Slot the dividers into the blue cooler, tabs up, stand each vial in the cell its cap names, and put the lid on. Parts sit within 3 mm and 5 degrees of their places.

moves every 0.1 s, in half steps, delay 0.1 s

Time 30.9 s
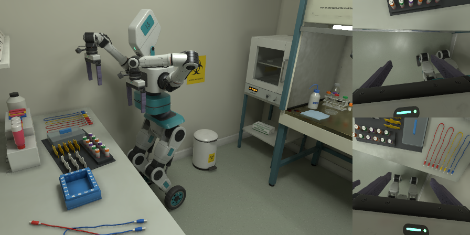C524 R375616635500600500435500576128e371562709 L445641589500600500435500576128e521570587

hold
R500494500 L500494500
R500480500e500482500 L500480500e500482500
R500464500e500464500 L500464500e500464500
R500458500e500456500 L500458500e500456500
R500462500e500458500 L500462500e500458500
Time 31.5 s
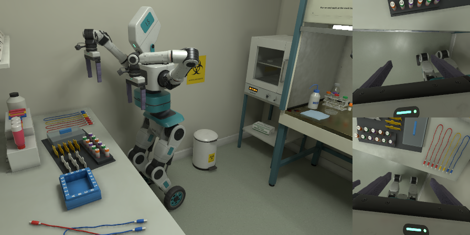C524 R375610635500600500435500576128e371558709 L445635589500600500435500576128e521566587

R500472500e498466501 L500472500e499468498
R500488500 L500488500
hold
hold
hold
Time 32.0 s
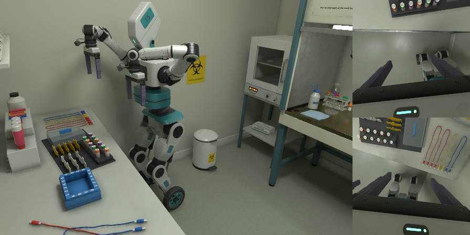C524 R375606635500600500435500576128e371551709 L445630589500600500435500576128e520559587

hold
hold
B500500504
B500500512
B500500520
B500500527
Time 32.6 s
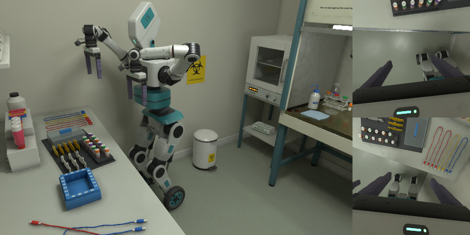C524 R376606633500600500434500575128e371551707 L448630588500600500434500575128e522559588

R502500499 L502500499 B500500534
B500500541
B500500548
B500500554
B500500560
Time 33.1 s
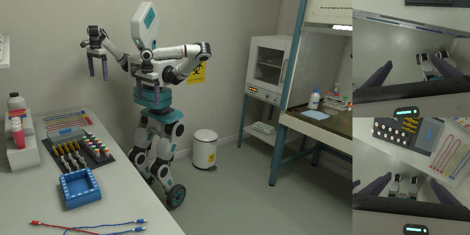C524 R387606620500600500423500564128e370551694 L465630587500600500423500564128e537559597

B500500565
R502500499 L503500501 B500500569
B500500573
B500500576
B500500579
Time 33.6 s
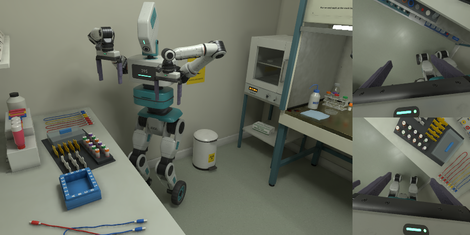C524 R410606602500600500409500542128e374551670 L494630590500600500409500542128e560560618

B500500581
B500500583
B500500583
B500500582
B500500581
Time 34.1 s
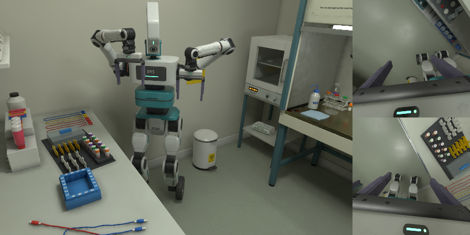C524 R442606589500600500401500512128e387551643 L525630604500600500401500512128e580560651

B500500580
B500500578
B500500574
B500500570
B500500566
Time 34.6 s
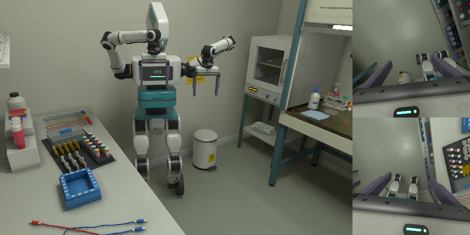C524 R475606587500600500402500482128e407551622 L550630625500600500402500482128e588560687

B500500561
B500500555
B500500549
L499500498 B500500543
B500500536
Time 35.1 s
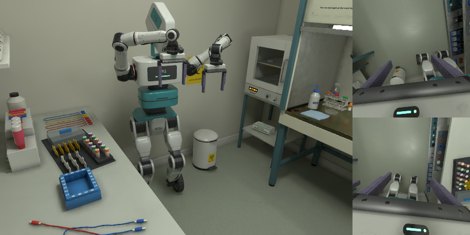C524 R498606592500600500408500462128e425551610 L563630645500600500408500461128e587560714

R499500498 B500500529
B500500522
R497500499 B500500514
L499500498 B500500506
hold
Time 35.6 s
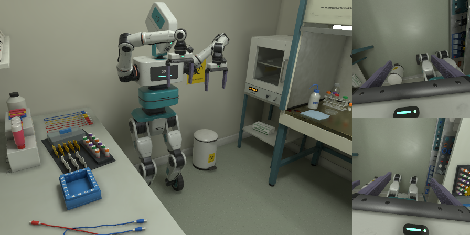C524 R507606595500600500411500454128e434551607 L567630653500600500411500454128e585560726

hold
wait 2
B501500500
B505500500
B511500500
B518500500
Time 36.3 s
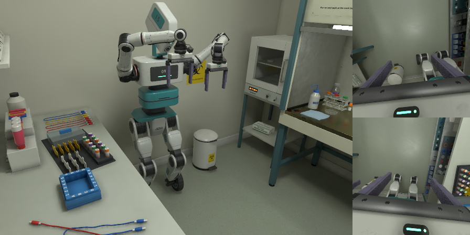C524 R507605594500600500411500454128e434551606 L567630653500600500411500454128e585559725

B524500500
B530500500
B536500500
B542500500
B547500500
